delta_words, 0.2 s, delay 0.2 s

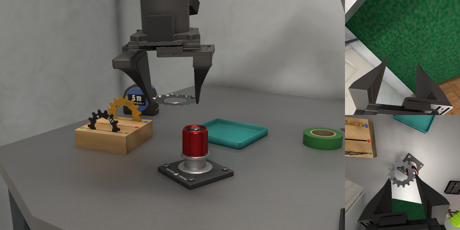R 0 123 550, 3 100 4, 99 -2 -13, 61. L 121 124 -4, 0 100 -1, 16 -1 -99, 75. Camera 232, 0 26 96, 100 2 0

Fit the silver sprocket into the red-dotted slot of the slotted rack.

R left 23 up 10 away 31 tipnear 15 cw 6 tipleft 2 close 10 L right 0
